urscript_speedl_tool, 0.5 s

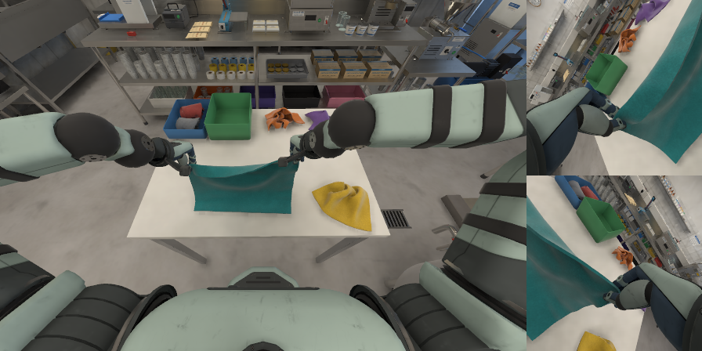R 94 409 328, 0 100 -1, -16 1 99, 0, tips 13 36 104, 18 44 106, 4 40 105, -11 39 102. L -215 421 315, -1 100 -1, -17 -1 -98, 1, tips 11 -31 105, 18 -44 106, 6 -46 106, -11 -38 102. Base. Head 0 56. Camera 1410, 0 83 56, 100 0 0

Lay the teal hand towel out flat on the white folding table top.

speedl(in_tool([-0.013, 0.087, 0.071, 0.01, 0.00, 0.05]), a=5) # right
rq_move(255) # right
set_thumb([0.000, 0.000, 0.000]) # right
set_index([0.000, 0.000, 0.000]) # right
set_middle([0.000, 0.000, 0.000]) # right
set_ring([0.000, 0.000, 0.000]) # right
speedl(in_tool([-0.014, -0.084, 0.069, 0.01, 0.01, -0.02]), a=5) # left
rq_move(255) # left
set_thumb([0.000, 0.000, 0.000]) # left
set_index([0.000, 0.000, 0.000]) # left
set_middle([0.000, 0.000, 0.000]) # left
set_ring([0.000, 0.000, 0.000]) # left
set_base([0.000, 0.000, 0.000])
set_head([0.00, 0.00])
